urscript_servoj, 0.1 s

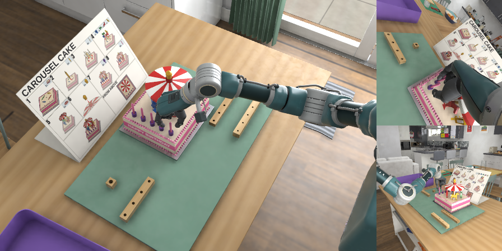R joints 38 27 -32 87 41 -69 -2, 633 -113 139, 3 -1 -100, 86 50 3, 16, tips 14 24 124, 15 69 126, 6 43 73, -10 41 64, -21 39 59. Torso joints 786. Base. Camera 225 450 1143, 29 -48 -82, -86 -52 0
servoj([0.6562, 0.4693, -0.5576, 1.5258, 0.7145, -1.1987, -0.0433])
rq_move(211)
set_thumb([0.014, 0.024, 0.124])
set_index([0.015, 0.069, 0.126])
set_middle([0.006, 0.043, 0.073])
set_ring([-0.010, 0.041, 0.064])
set_little([-0.021, 0.039, 0.059])
set_torso([0.786])
set_base([0.000, 0.000, 0.0000])

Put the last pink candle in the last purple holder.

servoj([0.6567, 0.4701, -0.5571, 1.5293, 0.7147, -1.2016, -0.0414])
rq_move(210)
set_thumb([0.015, 0.024, 0.124])
set_index([0.015, 0.068, 0.126])
set_ring([-0.010, 0.041, 0.065])
